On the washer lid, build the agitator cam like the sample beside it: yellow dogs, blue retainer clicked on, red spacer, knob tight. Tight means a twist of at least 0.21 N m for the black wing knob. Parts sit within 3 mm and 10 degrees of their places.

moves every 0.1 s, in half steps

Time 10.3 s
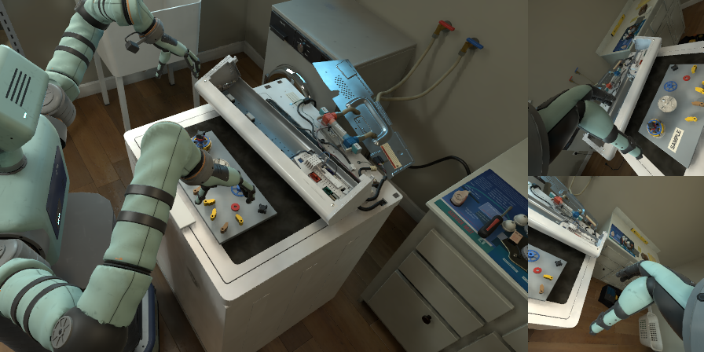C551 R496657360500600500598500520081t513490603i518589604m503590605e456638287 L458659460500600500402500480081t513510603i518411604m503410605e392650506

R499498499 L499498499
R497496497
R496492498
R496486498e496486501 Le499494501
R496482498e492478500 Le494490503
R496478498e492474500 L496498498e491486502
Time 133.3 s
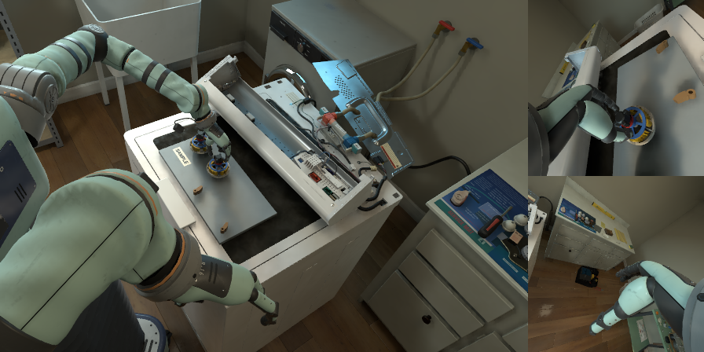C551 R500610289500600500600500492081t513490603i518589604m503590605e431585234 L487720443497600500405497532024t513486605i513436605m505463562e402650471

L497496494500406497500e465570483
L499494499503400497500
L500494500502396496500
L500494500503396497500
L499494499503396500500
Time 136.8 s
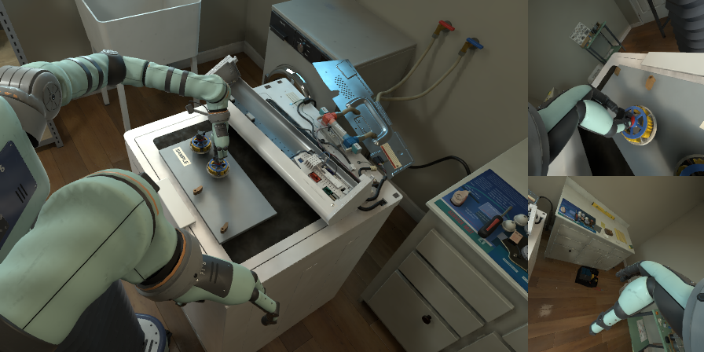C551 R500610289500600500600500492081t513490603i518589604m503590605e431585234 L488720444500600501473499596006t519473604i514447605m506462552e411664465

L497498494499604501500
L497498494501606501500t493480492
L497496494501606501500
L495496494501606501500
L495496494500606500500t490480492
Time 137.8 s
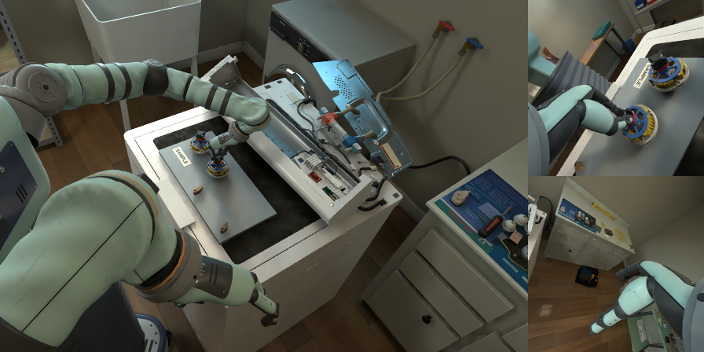C551 R500610289500600500600500492081t513490603i518589604m503590605e431585233 L488720442500600500596500527004t525471603i513447605m506462552e442659452

hold
Lt482481492i504523490
hold
Lt488483493i504520492
L497496500500498500500t494493498i501509497
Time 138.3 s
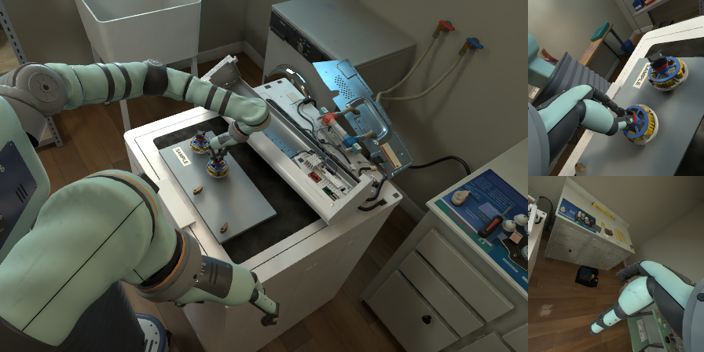C551 R500610289500600500600500492081t513490603i518589604m503590605e431585233 L488720442501600500596499527005t526472604i516447605m506462552e442659452

L497496503500490500500t499500500i499500500
L496496504500470500500t499501500i498499500
L496496504500450500500t499501500i499498500
L497496506500446500500t500501500i500498500
L496496504500452500500t499504500i499496500
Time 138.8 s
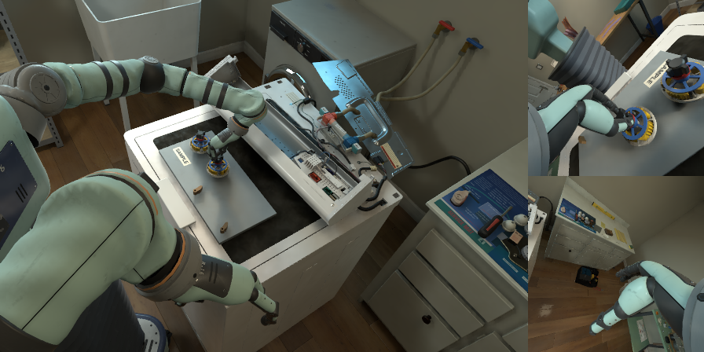C551 R500610289500600500600500492081t513490603i518589604m503590605e431585233 L488720443500600500580500560009t524475604i513444605m506462552e439658455

L496496501500470500500t495511501i500489500m500501504
L497496497500488500500t492510501m500502506
L500494497t492507500i500494500m500501506
L499490499t494501500i500501500m500500505
L497478497t496505500i500497500m500500504
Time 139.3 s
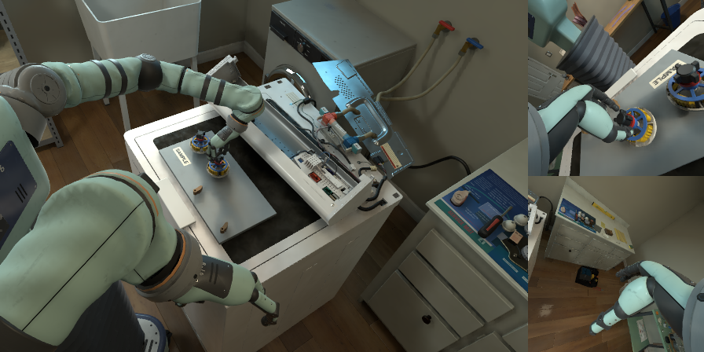C551 R500610289500600500600500492081t513490603i518589604m503590605e431585233 L488719443500600500574500568023t515484605i513436605m506463560e437658456

L497462497t498511500i500491500
L497450500t499512500i500489500m500500502
L496442498
L496444498
R497498497 L499452499
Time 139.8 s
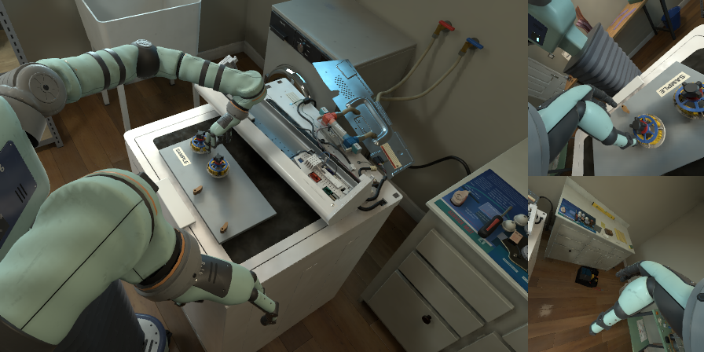C551 R500610289500600500600500492081t513490603i518589604m503590605e431585233 L487706444501600501574499568040t513497605i513424605m506464562e436650460

L499466499
L497482497
L497492500t499500500
hold
L497496497
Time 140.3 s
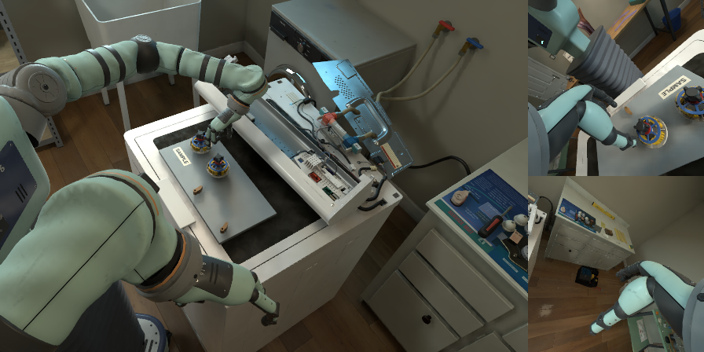C551 R500610289500600500600500492081t513490603i518589604m503590605e431585233 L488703444500600500574500568041t512497605i513424605m506464562e436647461

hold
hold
hold
hold
hold
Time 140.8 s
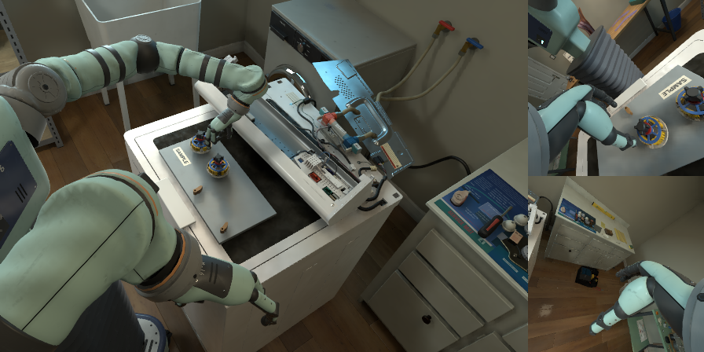C551 R500610289500600500600500492081t513490603i518589604m503590605e431585233 L488702443500600500574500568041t512497605i513424605m506464562e436647461

hold
hold
hold
hold
hold
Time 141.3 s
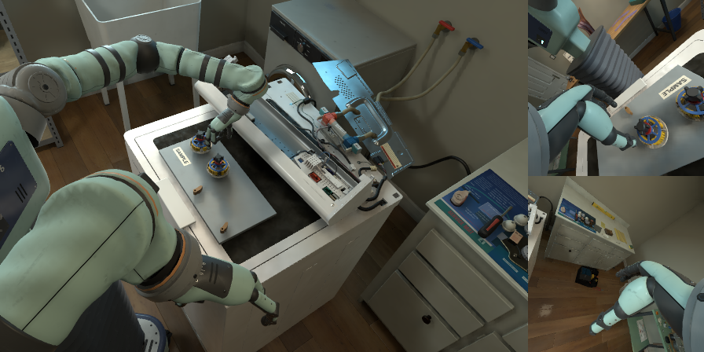C551 R500610289500600500600500492081t513490603i518589604m503590605e431585233 L488703443500600500574500568041t512497605i513424605m506464562e436647461

done
